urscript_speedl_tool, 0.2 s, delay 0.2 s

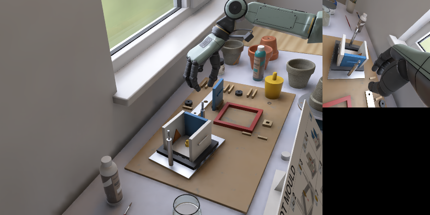R 103 547 966, -2 100 -2, -94 -2 -33, 31, tips 19 31 148, 30 81 149, 8 81 150, -13 49 80. Camera 1478, -4 55 84, 100 7 0

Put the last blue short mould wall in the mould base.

speedl(in_tool([-0.179, -0.113, 0.044, -0.03, -0.06, 1.28]), a=5)
rq_move(186)
set_thumb([0.000, 0.000, 0.000])
set_index([0.000, 0.000, 0.000])
set_middle([0.000, 0.000, 0.000])
set_ring([0.000, 0.000, 0.000])
